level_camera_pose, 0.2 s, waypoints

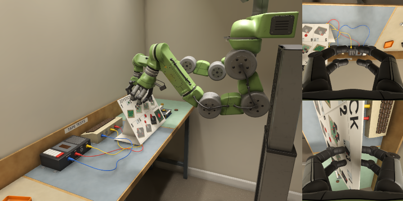R -114 426 1396, -14 99 7, -89 -16 42, 29, tips 19 -22 130, 18 22 130, -18 23 130, -18 -23 130. L -67 318 968, -41 90 12, -41 -6 -91, 20, tips 19 18 131, 18 -18 131, -18 -18 130, -18 18 131. Base. Camera 660, -1 31 95, 100 2 0
R471607599486599507411484542029t500500500i500500500m500500500r500500500 L483579492459590512459494409020t500500500i500500500m500500500r500500500 B500500500

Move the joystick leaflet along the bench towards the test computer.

R470601599486599507411484542029r500499500 Lt500499500m500499500
